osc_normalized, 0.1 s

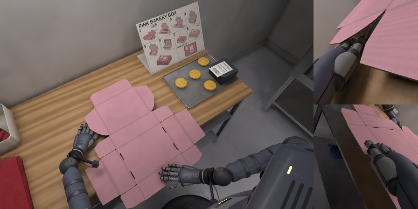R 275 -38 749, 16 21 -96, 67 69 27, 29, tips 56 104 75, 26 143 97, 4 153 102, -18 144 98, -39 121 88. L 686 230 760, 33 -19 -92, -70 60 -38, 29, tips 55 -104 74, 27 -143 97, 4 -153 102, -17 -142 101, -40 -121 88. Base. Camera 173 154 1728, 45 -29 -84, -54 -84 0

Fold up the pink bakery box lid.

[0.007, 0.001, 0.062, -0.004, 0.001, -0.007, 0.38, 0.000, 0.000, 0.000, 0.000, 0.000, 0.000, 0.000, 0.009, -0.003, 0.000, 0.000, 0.000, 0.000, 0.000, 0.000, 0.000, 0.000, 0.000, 0.000, 0.000, 0.000, 0.39, 0.000, 0.000, 0.000, 0.000, 0.000, 0.000, 0.000, 0.000, 0.000, 0.000, 0.000, 0.000, 0.000, 0.000, 0.000, 0.000, 0.000, 0.000]
